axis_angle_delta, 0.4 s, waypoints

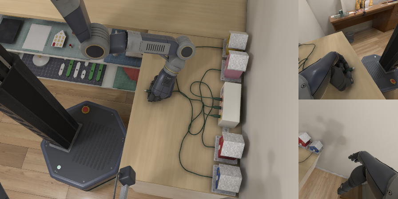R 541 -271 332, 0 0 -100, 100 0 0, 96, tips 15 -12 123, 21 106 124, 4 106 125, -13 107 122, -28 104 102. L 355 180 -3, -43 -5 -90, -13 99 1, 2, tips 18 -33 107, 19 -56 108, 6 -43 74, -10 -40 66, -22 -39 59. Base. Camera 521 -224 971, -15 36 -92, 94 33 -3

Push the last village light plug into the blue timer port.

right position: 0.0 0.0 0.0; rotation: -0.61 -0.79 -0.05 0.1
left position: 0.0 0.0 0.4; rotation: 0.09 0.85 0.53 0.5; gripper: 0.0; thumb: 0.0 -0.5 -0.4; index: 0.2 0.7 -0.4; middle: 0.0 0.0 -0.4; ring: 0.0 0.0 -0.4; little: 0.1 0.0 -0.3
base: 0.0 0.0 0.0
